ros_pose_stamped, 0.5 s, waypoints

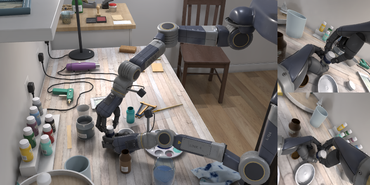R 658 -5 78, 0 0 -100, 84 54 0, 24, tips 16 27 124, 24 66 125, 6 65 124, -10 42 56, -22 41 51. L 657 -1 36, 46 -79 -41, -87 -49 -3, 29, tips 15 -24 124, 24 -68 125, 6 -69 125, -11 -43 56, -22 -42 51. Camera 693 847 768, -14 -84 -53, -99 16 2
right_pose: {position: {x: 0.6585, y: -0.0051, z: 0.0782}, orientation: {x: 0.479, y: 0.878, z: -0.001, w: 0.001}}
right_gripper: {position: 0.0239}
right_thumb: {thumb_x: 0.0158, thumb_y: 0.0268, thumb_z: 0.1239}
right_index: {index_x: 0.0236, index_y: 0.0660, index_z: 0.1254}
right_middle: {middle_x: 0.0060, middle_y: 0.0654, middle_z: 0.1245}
right_ring: {ring_x: -0.0098, ring_y: 0.0419, ring_z: 0.0561}
right_little: {little_x: -0.0218, little_y: 0.0412, little_z: 0.0514}
left_pose: {position: {x: 0.6573, y: -0.0010, z: 0.0355}, orientation: {x: 0.721, y: -0.430, z: 0.475, w: 0.264}}
left_gripper: {position: 0.0293}
left_thumb: {thumb_x: 0.0150, thumb_y: -0.0245, thumb_z: 0.1242}
left_index: {index_x: 0.0237, index_y: -0.0684, index_z: 0.1251}
left_middle: {middle_x: 0.0065, middle_y: -0.0692, middle_z: 0.1248}
left_ring: {ring_x: -0.0105, ring_y: -0.0432, ring_z: 0.0556}
left_little: {little_x: -0.0220, little_y: -0.0416, little_z: 0.0507}

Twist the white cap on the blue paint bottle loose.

right_pose: {position: {x: 0.6585, y: -0.0052, z: 0.0782}, orientation: {x: 0.199, y: 0.980, z: -0.001, w: 0.002}}
right_gripper: {position: 0.0081}
right_thumb: {thumb_x: 0.0164, thumb_y: 0.0488, thumb_z: 0.1169}
right_index: {index_x: 0.0222, index_y: 0.0539, index_z: 0.1219}
right_middle: {middle_x: 0.0060, middle_y: 0.0565, middle_z: 0.1211}
right_ring: {ring_x: -0.0107, ring_y: 0.0433, ring_z: 0.0559}
right_little: {little_x: -0.0213, little_y: 0.0407, little_z: 0.0515}
left_pose: {position: {x: 0.6570, y: -0.0018, z: 0.0366}, orientation: {x: 0.720, y: -0.430, z: 0.475, w: 0.264}}
left_gripper: {position: 0.0136}
left_thumb: {thumb_x: 0.0182, thumb_y: -0.0563, thumb_z: 0.1126}
left_index: {index_x: 0.0218, index_y: -0.0528, index_z: 0.1202}
left_middle: {middle_x: 0.0054, middle_y: -0.0537, middle_z: 0.1184}
left_ring: {ring_x: -0.0108, ring_y: -0.0436, ring_z: 0.0553}
left_little: {little_x: -0.0214, little_y: -0.0412, little_z: 0.0512}
